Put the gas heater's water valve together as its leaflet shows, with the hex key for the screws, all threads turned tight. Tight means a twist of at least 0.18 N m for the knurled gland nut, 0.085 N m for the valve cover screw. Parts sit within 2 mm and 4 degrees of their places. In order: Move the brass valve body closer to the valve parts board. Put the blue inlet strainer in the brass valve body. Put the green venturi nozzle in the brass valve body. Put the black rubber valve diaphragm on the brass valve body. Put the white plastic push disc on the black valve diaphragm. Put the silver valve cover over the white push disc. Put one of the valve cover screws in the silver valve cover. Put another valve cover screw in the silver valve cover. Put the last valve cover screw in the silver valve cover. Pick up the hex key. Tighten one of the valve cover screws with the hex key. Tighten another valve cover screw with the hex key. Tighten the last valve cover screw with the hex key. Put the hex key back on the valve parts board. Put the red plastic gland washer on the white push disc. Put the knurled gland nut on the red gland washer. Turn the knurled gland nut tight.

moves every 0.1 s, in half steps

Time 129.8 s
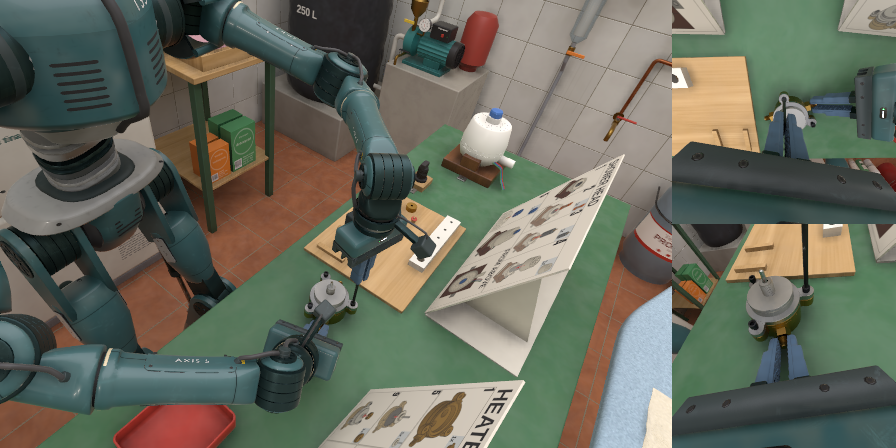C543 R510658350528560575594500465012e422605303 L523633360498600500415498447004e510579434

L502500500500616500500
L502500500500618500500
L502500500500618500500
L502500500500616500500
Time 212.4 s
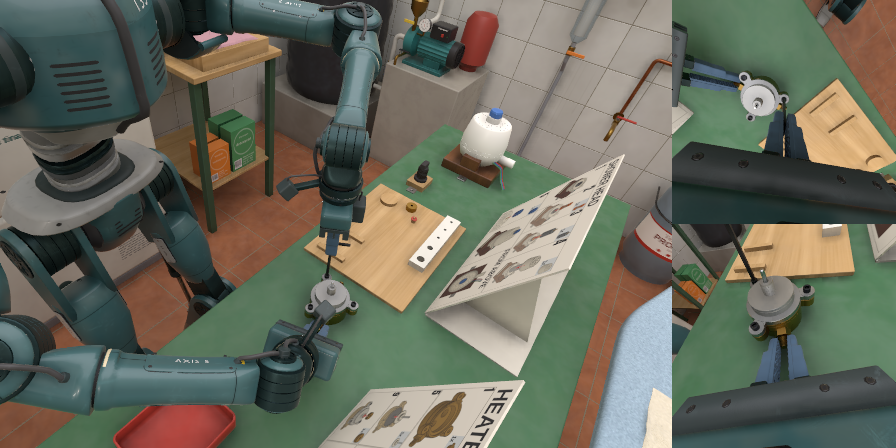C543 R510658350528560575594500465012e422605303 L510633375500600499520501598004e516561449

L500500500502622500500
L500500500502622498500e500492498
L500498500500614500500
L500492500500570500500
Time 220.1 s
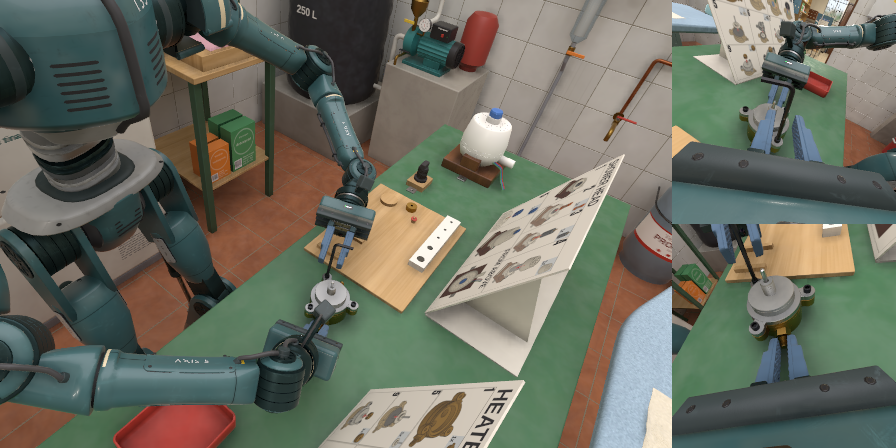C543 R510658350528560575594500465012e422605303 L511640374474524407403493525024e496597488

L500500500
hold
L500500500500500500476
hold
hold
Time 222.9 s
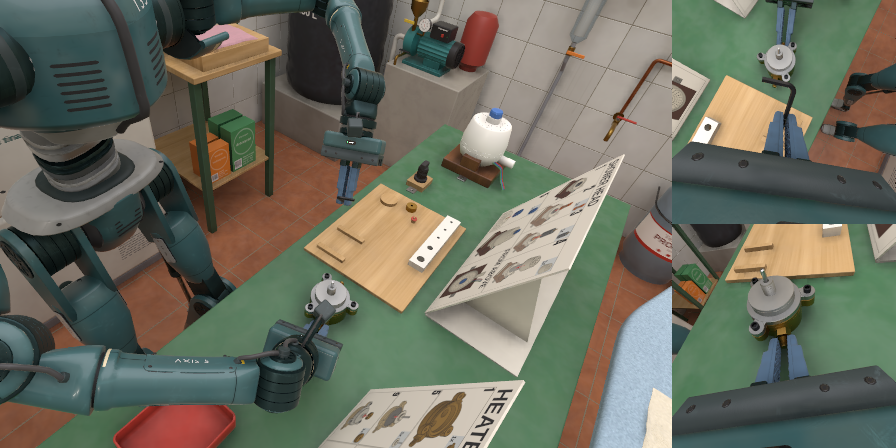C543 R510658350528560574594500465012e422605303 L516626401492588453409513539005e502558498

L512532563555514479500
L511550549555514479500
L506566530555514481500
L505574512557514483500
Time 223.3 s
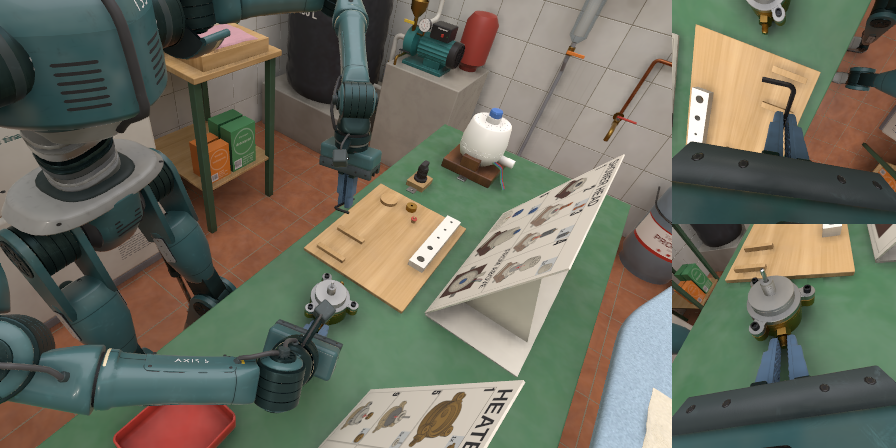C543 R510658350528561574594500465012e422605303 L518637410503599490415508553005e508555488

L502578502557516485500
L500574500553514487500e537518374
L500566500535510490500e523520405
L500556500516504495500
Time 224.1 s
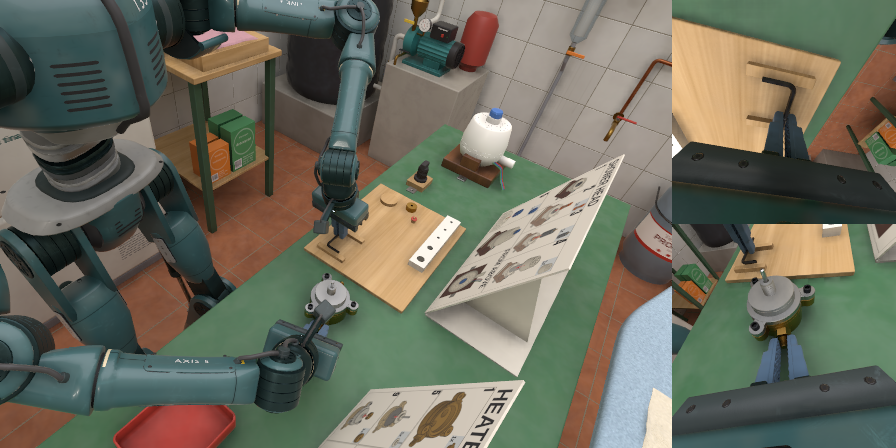C543 R510658350528560575594500465012e422605303 L518657410512597522421496561005e516562461

hold
L500502498500500500515
hold
hold
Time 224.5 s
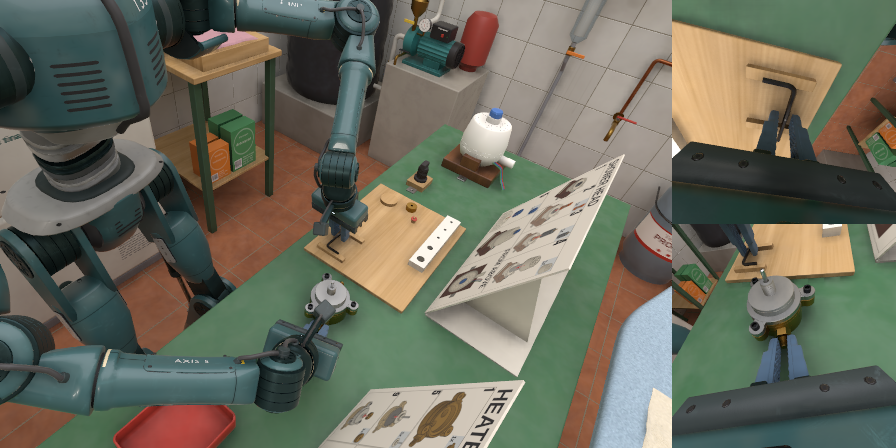C543 R510658350528560575594500465012e422605303 L518658410512597522421496561020e516562461

hold
hold
hold
L500482500
L500460500498498498508
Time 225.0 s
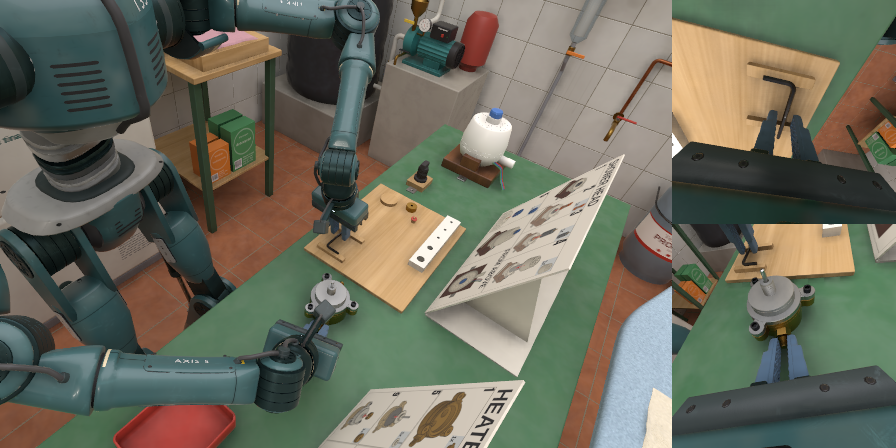C543 R510658350528560575594500465012e422605303 L518656410513597522421497561020e516562461

L506442502486488493500
L514438507471476488500
L537452516457468486500
L555472521451464487500
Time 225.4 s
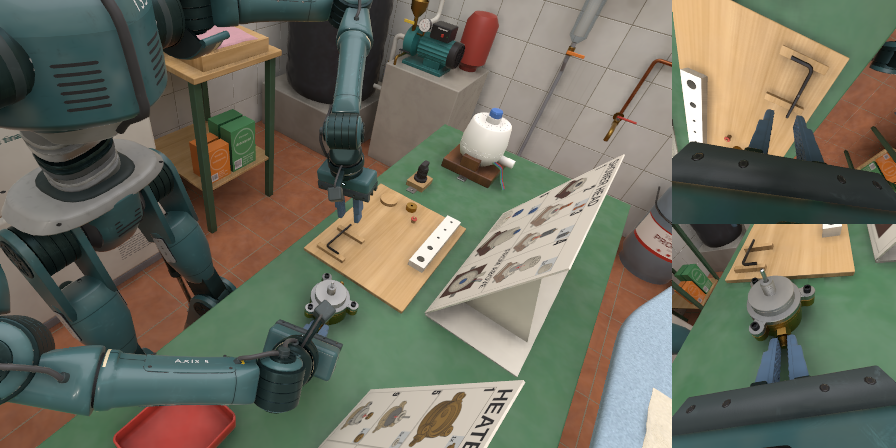C543 R510658350528560575594500465012e422605303 L524645412518598502412516544028e513556476

L567488524447462489500
L570496526447462491500
L570500526446464495500
L567502524444466499500
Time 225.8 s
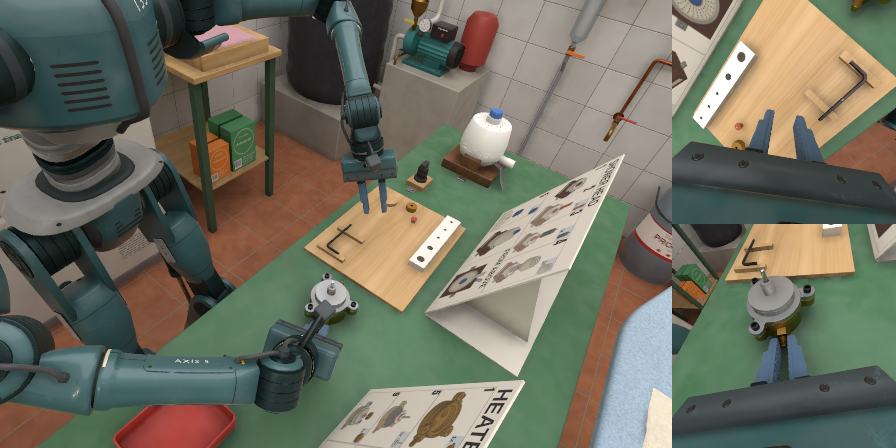C543 R510658350528560575594500465012e422605303 L538644417527592470405530509028e503560496

L567502524444468503500
L565500524444470507500e470506538
L559500521450474509500e481508521
L551498517458478508500e485518515
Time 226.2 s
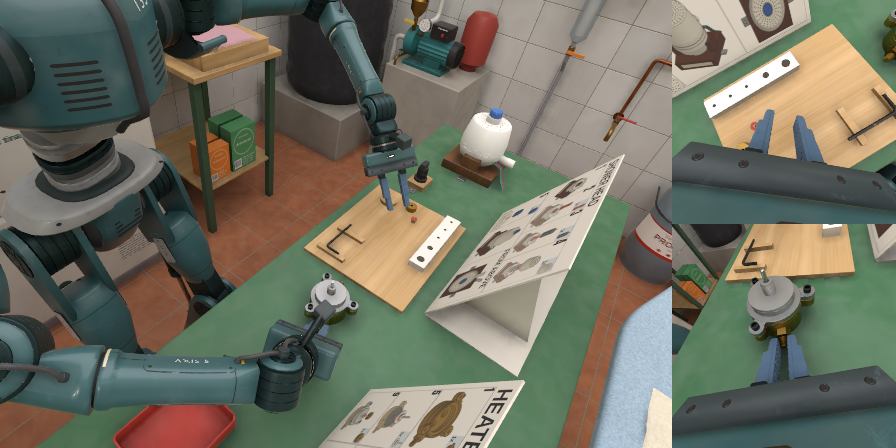C543 R510658350528560575594500465012e422605303 L552644421531577445405522478028e497562504

L545502518462482508500e485532513
L543504516465484510500e486540509
L541506514465486510500e486550505
L537506512465488510500e490554499
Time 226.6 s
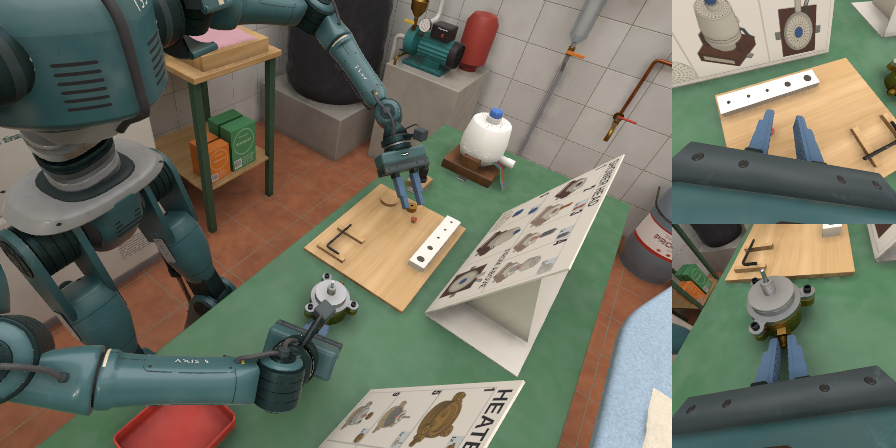C543 R510658350528560575594500465012e422605303 L561645425533564430407507463028e494571506

L531516510472490508500e488552497
L520528505482494505500
L508530502490498503500
L504516500
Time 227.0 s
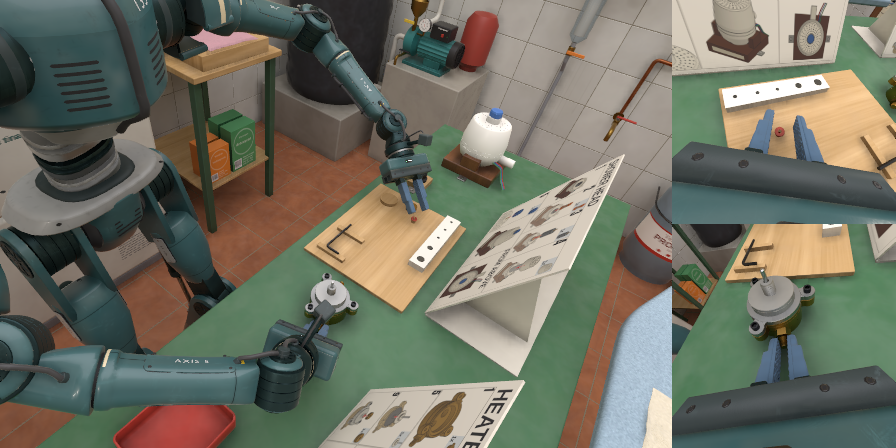C543 R510658350528560575594500465012e422605303 L565650426534556424409499459028e493580505

hold
hold
hold
hold
L498512500
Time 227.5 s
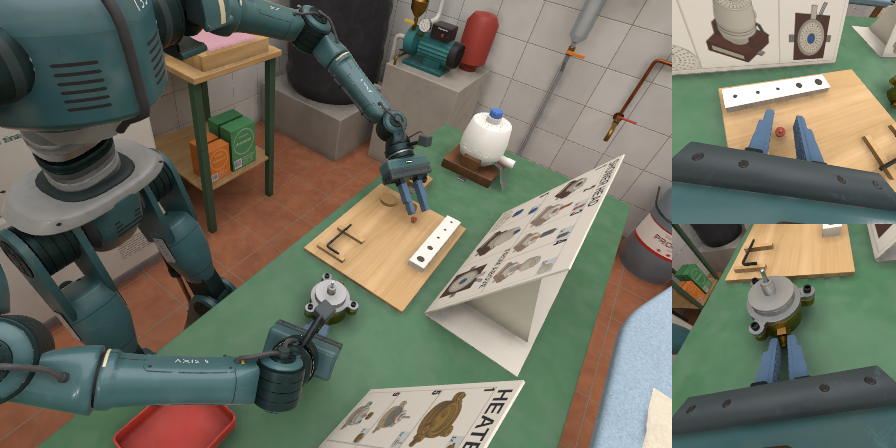C543 R510658350528560575594500465012e422605303 L565650426534556424409499459028e493581504

L498524500
L498528500
L500522502
L500512500
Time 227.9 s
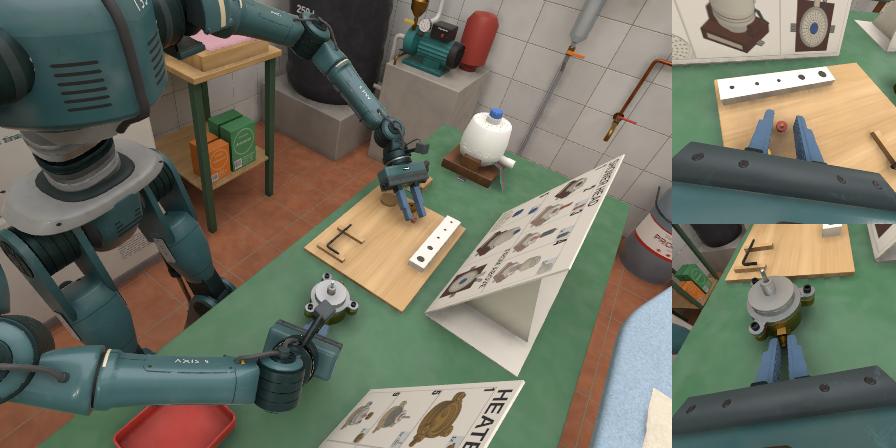C543 R510658350528560575594500465012e422605303 L564655426534556424409499459028e493584503

hold
L500502500
hold
L500500500500500500481
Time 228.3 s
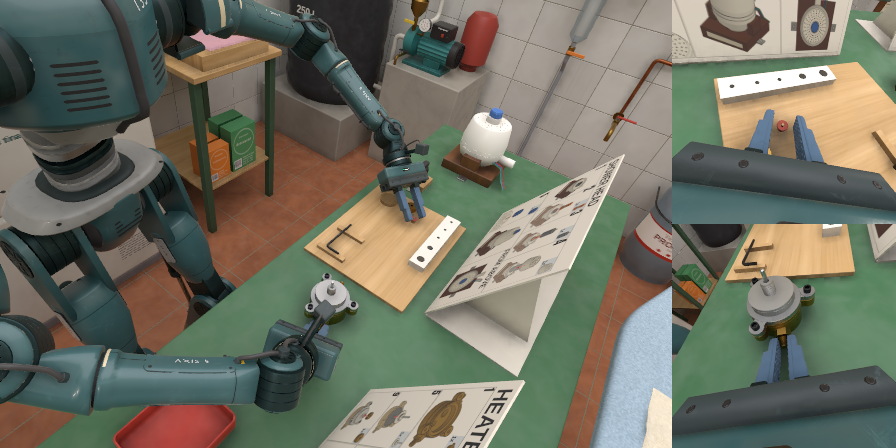C543 R510658350528560575594500465012e422605303 L565655426534556424409499459026e493585503

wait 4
L500500500500500500495
hold
hold
L500486500
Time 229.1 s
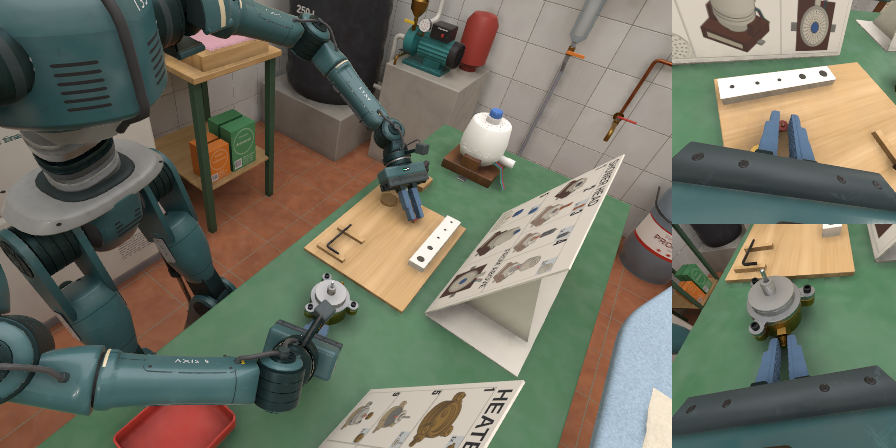C543 R510658350528560575594500465012e422605303 L565655426534556424409499459014e493585503

L500464500
L500430500502506500500
L496406494504516502500
L478406473504526502500
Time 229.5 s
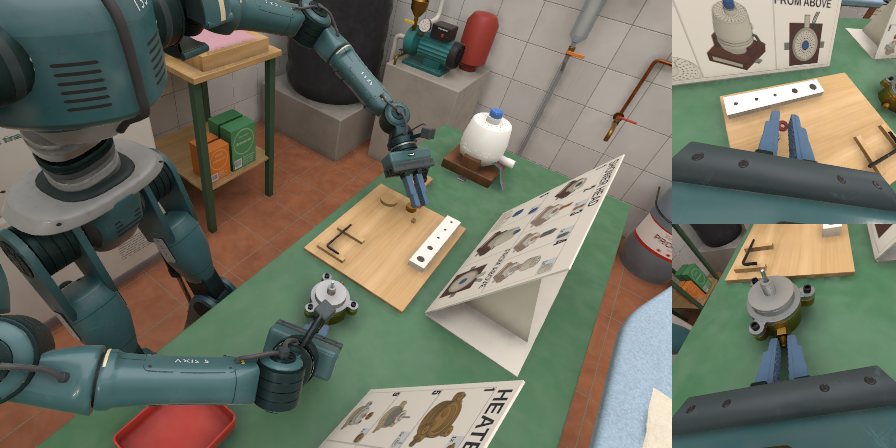C543 R510658350528560575594500465012e422605303 L564642426530557424407500463014e493576506

L457424446504532502500
L438458423504534502500
L429484412502534502500
L425498404500534502500
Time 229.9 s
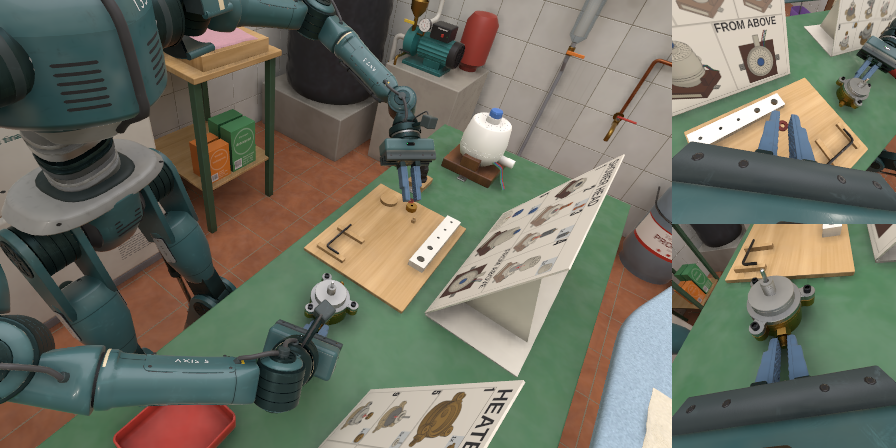C543 R510658350528560574594500465012e422605303 L552632411510559420401499486014e495573504

L425500406500534500500e530506462
L423500406500534500500e532508456
L425500406500532502500
L423502404498532502500
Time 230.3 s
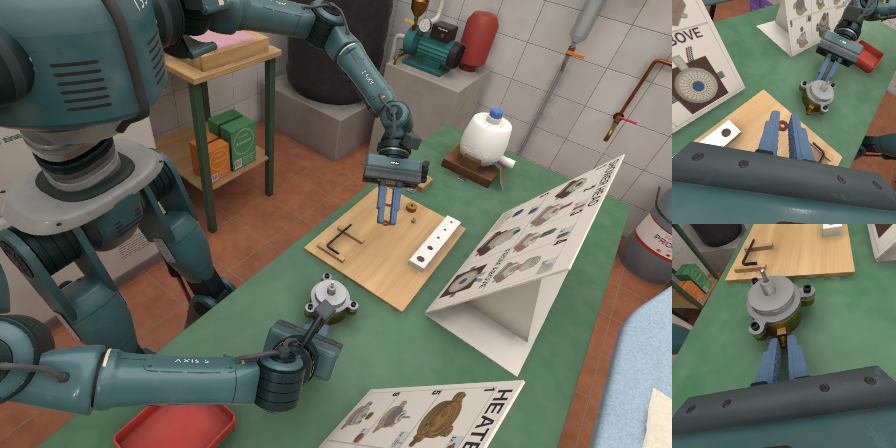C543 R510658350528560574594500465012e422605303 L536632392491559420401499511014e502576495

L425500406496534500500
L427500408496534500500
L429502410496532500500
L433506418496526500500
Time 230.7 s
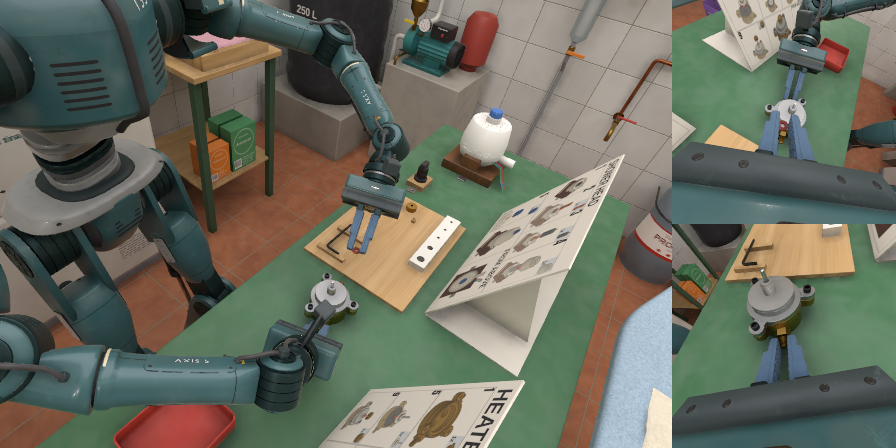C543 R510658350528560574594500465012e422605303 L520632372471557423406499535014e507581481

L444512433496520502500e515516443
L466526458
L485536479498504500500
L494528494
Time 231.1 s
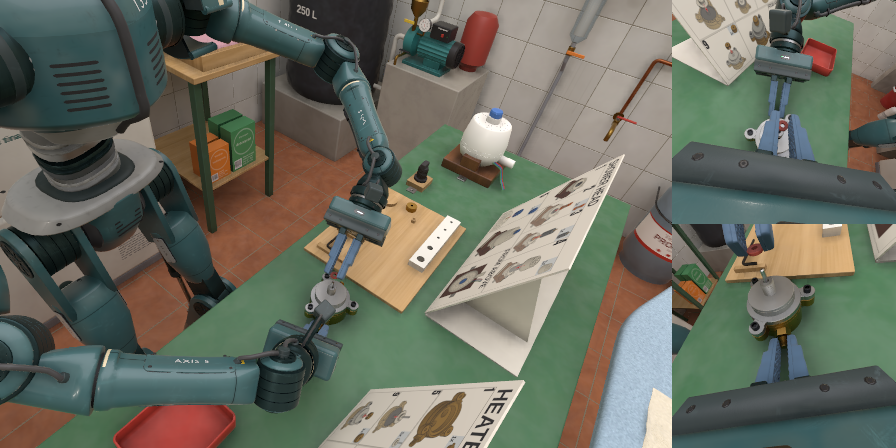C543 R510658350528560574594500465012e422605303 L512637362463555425410499544014e509585472

L498510498
hold
hold
L500504500
L502508500
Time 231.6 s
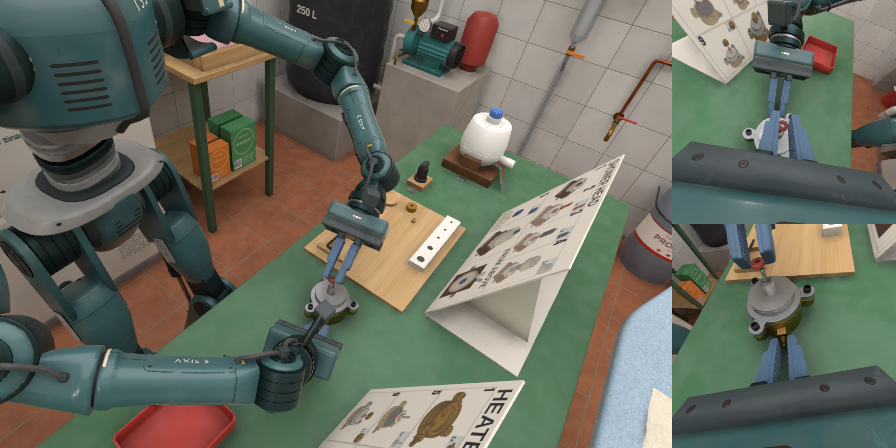C543 R510658350528560574594500465012e422605303 L511638362463555425410499544014e509586471

L502512500
L500510500
L500506500500498500500
hold
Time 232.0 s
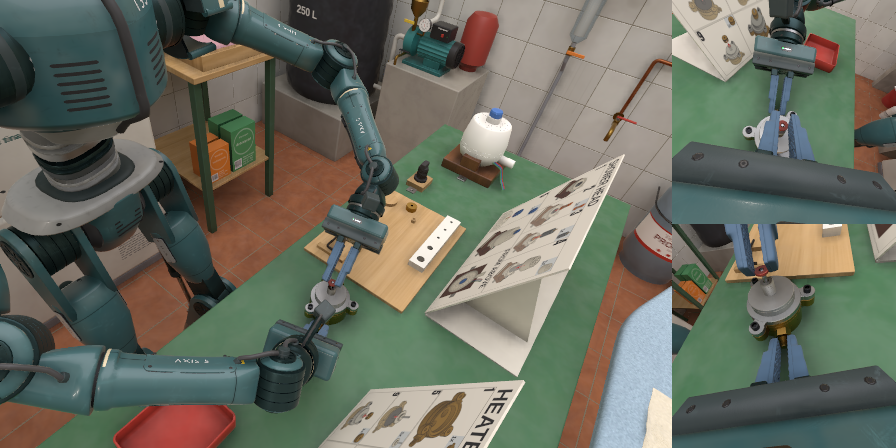C543 R510658350528560574594500465012e422605303 L512640362464555425410499543014e508587471

hold
hold
L500510500
L500518500
L498514500
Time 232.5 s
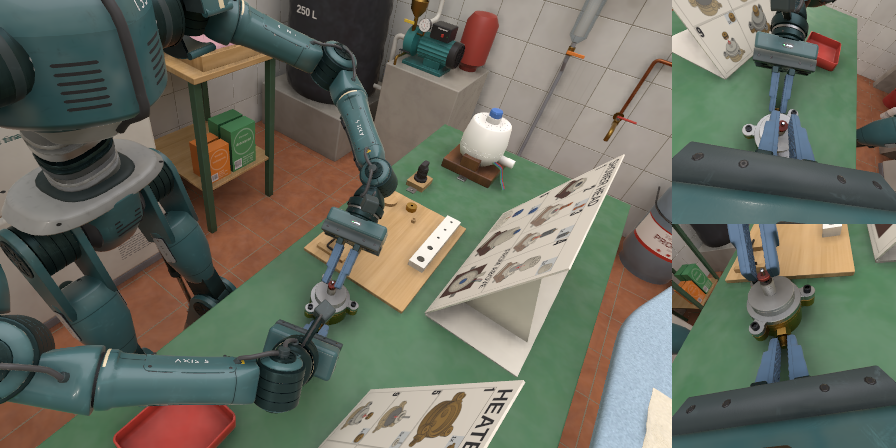C543 R510658350528560574594500465012e422605303 L512642362464555425410499543014e508588471

L500504500500500500510
hold
hold
hold
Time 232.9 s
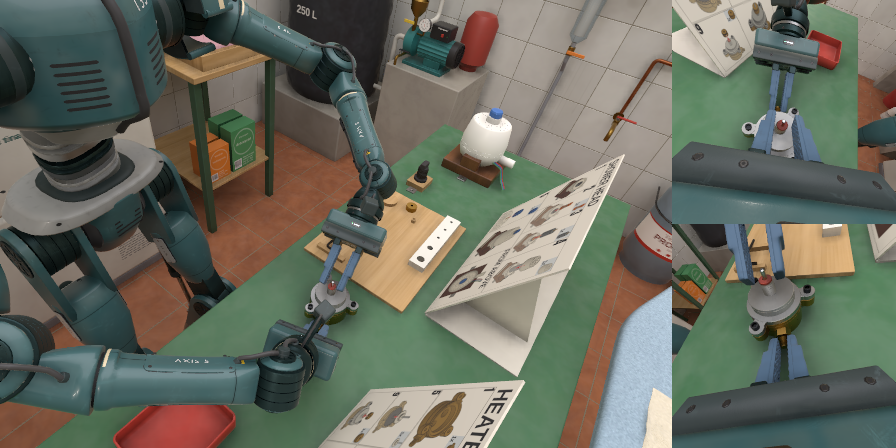C543 R510658350528560574594500465012e422605303 L512643362464555425410499543024e508588471

hold
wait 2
L500480500
L502460504502498502500
L517452525515486513500
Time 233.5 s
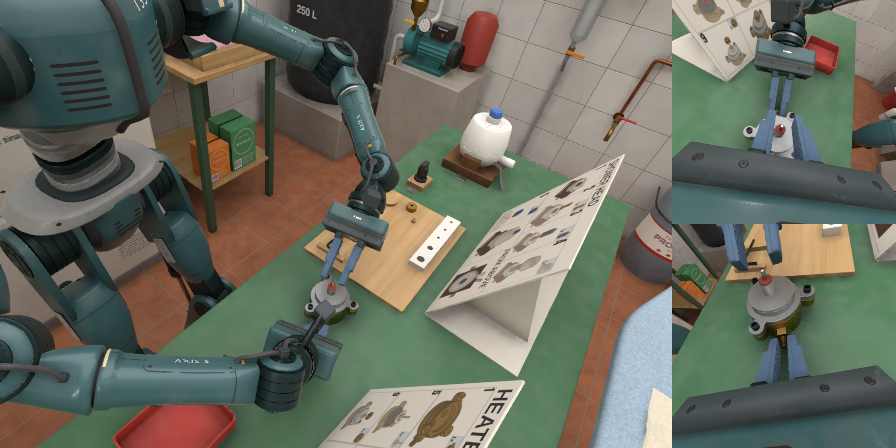C543 R510658350528560574594500465012e422605303 L512637363464556425409497541024e509586472

L533460550530472528518
L548474569542456542500
L553490581551444551500
L557498585553434553500
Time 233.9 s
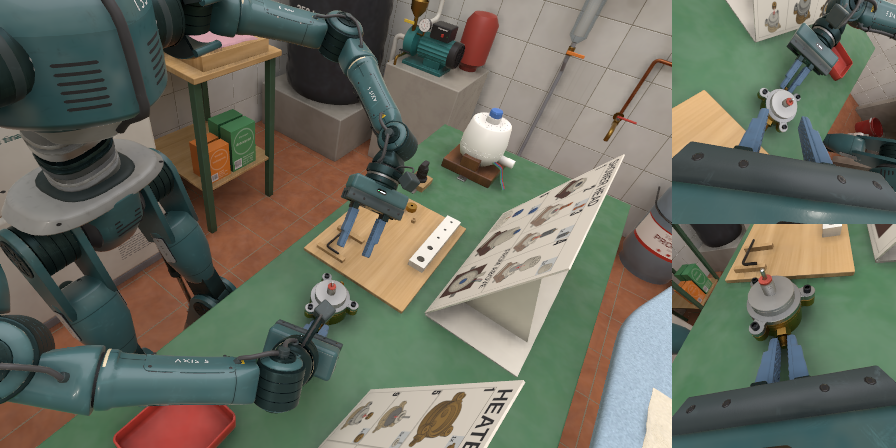C543 R510658350528560574594500465012e422605303 L522633378468569434408460502042e510574479

L557498585553428551500e499444526
L557498585553426547500e499446520
L557498585552424543500e497452518
L557500585550420539500e497460514
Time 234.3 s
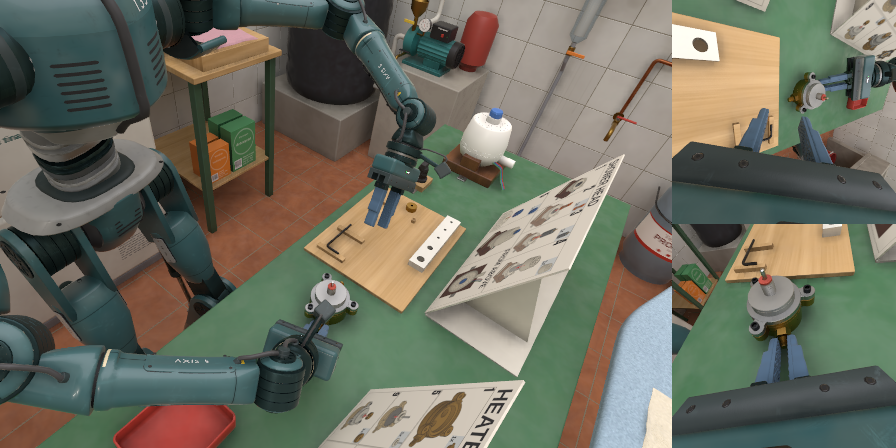C543 R510658350528560575594500465012e422605303 L534633396475582449441445440042e510564483

L559500587548416535500e497464512
L557498585544414532500e494468508
L557500585544412528500e496472506
L557500585541410524500e498474502
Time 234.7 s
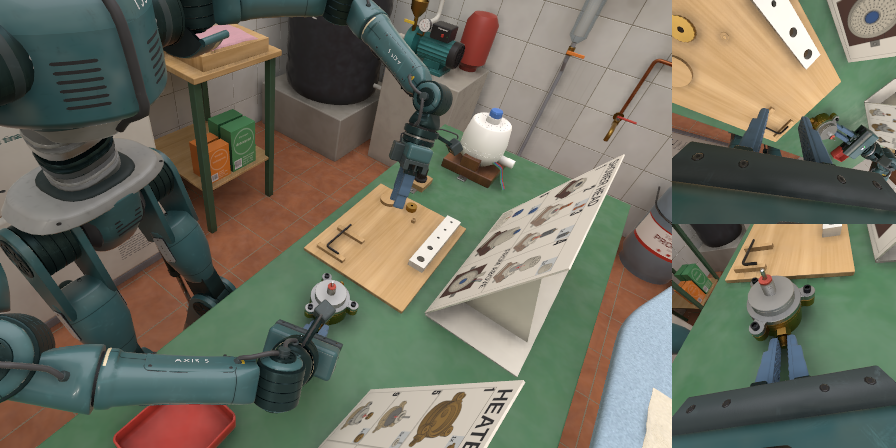C543 R510658350528560574594500465012e422605303 L547633414483592465502465406042e509557486

L557500585539408520500e500474498
L557500585539406514500
L555502583537404510500
L552520577534404504500
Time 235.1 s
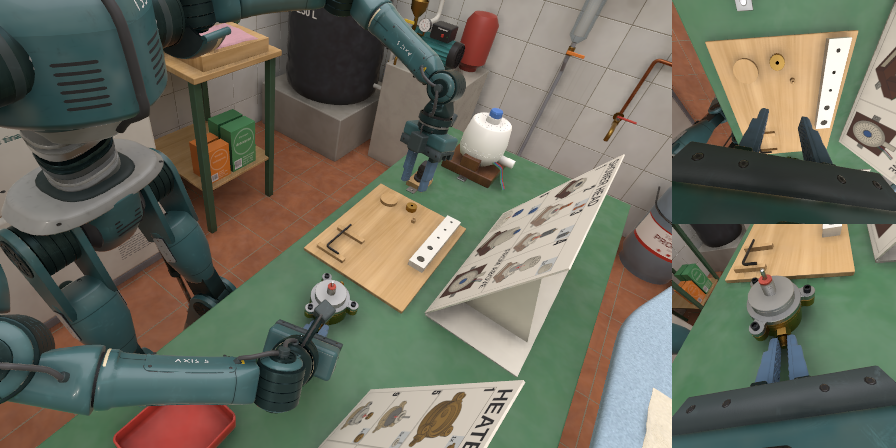C543 R510658350528560574594500465012e422605303 L559634431492598483566493425042e509552485

L546542568530406500500e507512486
L530566542526416497500e511526477
L513578519520432495500e513538475
L504574506512460495500e509540477
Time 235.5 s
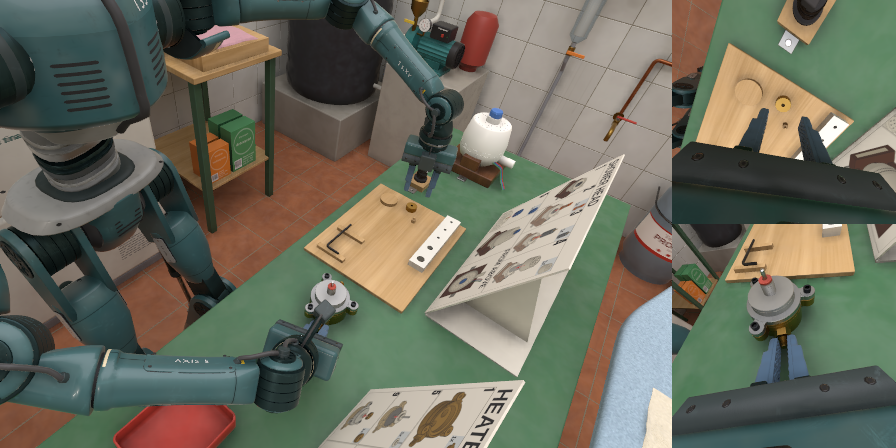C543 R510658350528560574594500465012e422605303 L564648439499600498595501470042e511557481

L500558502
L500532500
hold
L500500498500500500500
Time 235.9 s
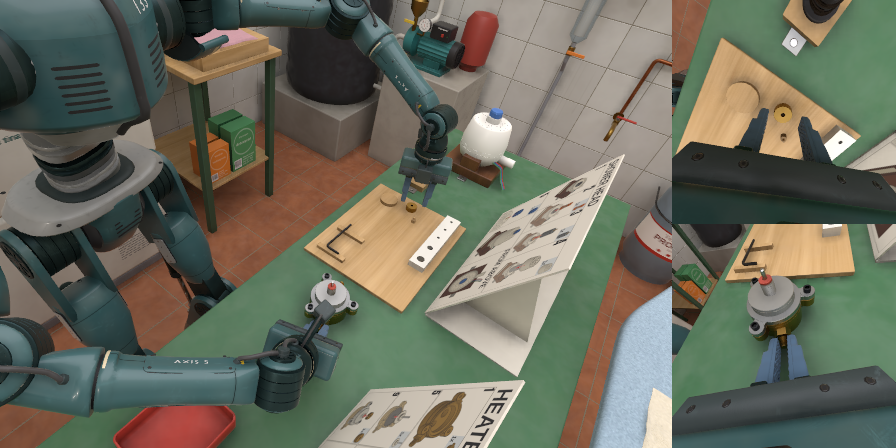C543 R510658350528560574594500465012e422606302 L564654439499600499596500473042e512561479

hold
L500502500
L500514500
L498524500
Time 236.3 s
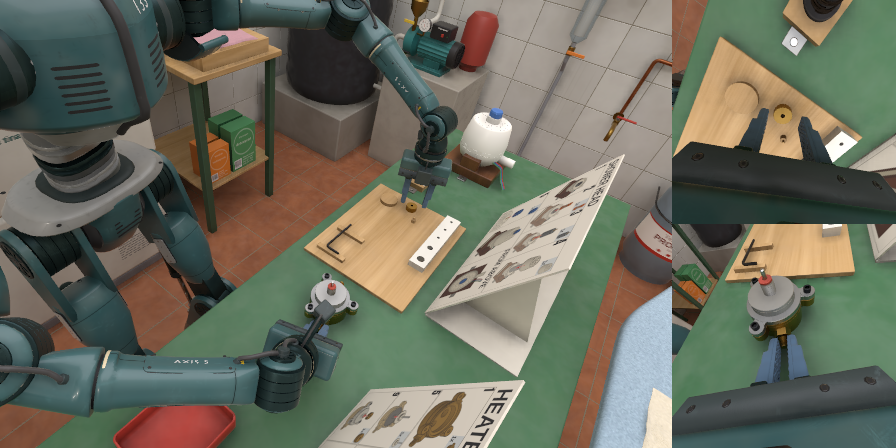C543 R510658350528560574594500465012e422606302 L564655439499600499596501473042e512562478

L498528500
L498524500
hold
L500504500
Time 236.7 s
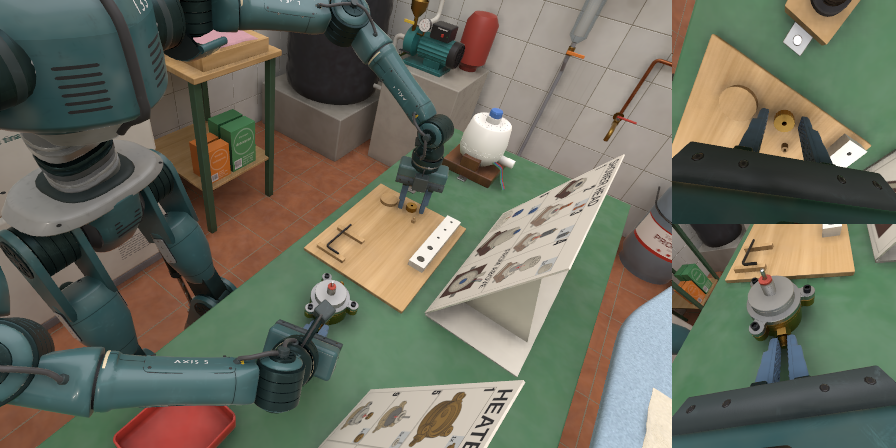C543 R510658350528560574594500465012e422606302 L564659439499600499596501473042e512565477

hold
hold
L500500500500500502472
hold
L500500500500500500500
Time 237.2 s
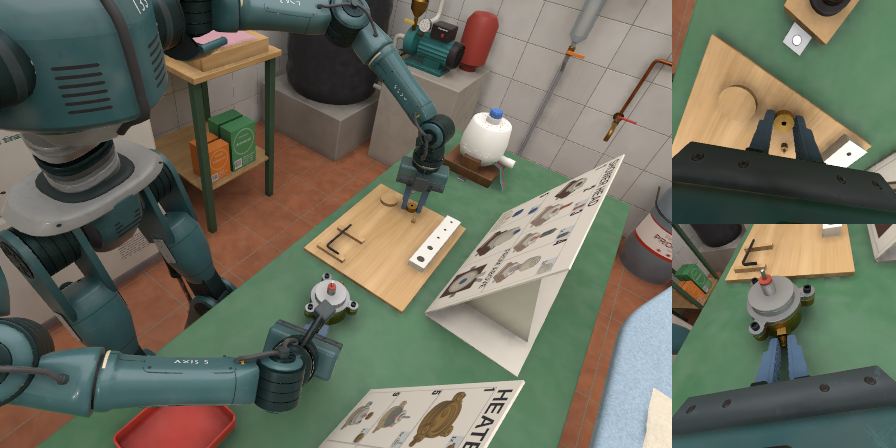C543 R510658350528560574594500465012e422606302 L564659439498600499596501473027e512565477

hold
hold
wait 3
L500484500
L500464500
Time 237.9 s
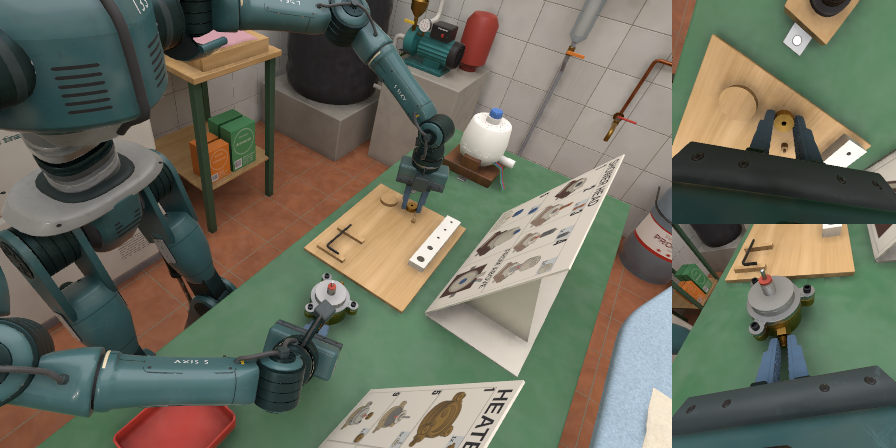C543 R510658350528560574594500465012e422606302 L564659439499600499596501473026e512564477

L500432498500502500500
L496410494500504500500
L482406473500506500500
L463422448500508502500
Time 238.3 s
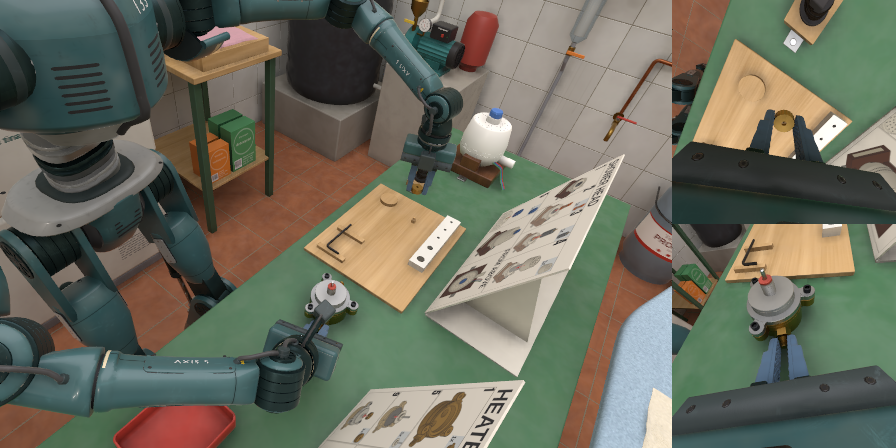C543 R510658350528560574594500465012e422606302 L562642437499600499595500470026e510556482

L448454425500508502500
L441482409500508500500
L437498403500508500500e514484459
L434500401500508500500e515482449
